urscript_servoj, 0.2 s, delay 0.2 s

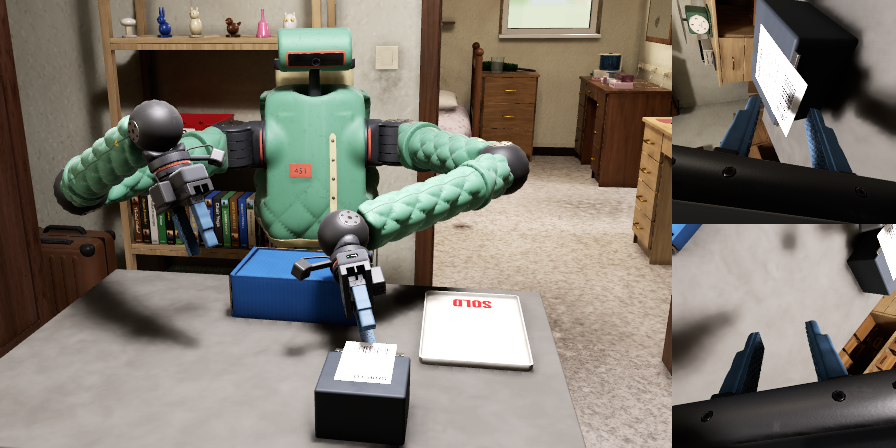R joints 88 35 -63 77 85 -86 83, 984 -186 184, 31 35 -88, 59 65 47, 42. L joints 95 22 -97 72 -146 61 -20, 1129 79 90, 88 15 -45, -46 9 -88, 44. Torso joints 449. Base. Camera 2054 12 550, -95 2 -30, 3 100 -1
servoj([1.5307, 0.6081, -1.0993, 1.3509, 1.4868, -1.5078, 1.4488]) # right
rq_move(157) # right
servoj([1.6635, 0.3795, -1.6988, 1.2623, -2.5498, 1.0637, -0.3532]) # left
rq_move(152) # left
set_torso([0.449])
set_base([0.000, 0.000, 0.0000])

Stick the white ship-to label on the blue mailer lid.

servoj([1.6609, 0.3627, -1.6968, 1.2265, -2.5451, 1.0478, -0.3653]) # left
set_base([0.000, 0.000, 0.0002])
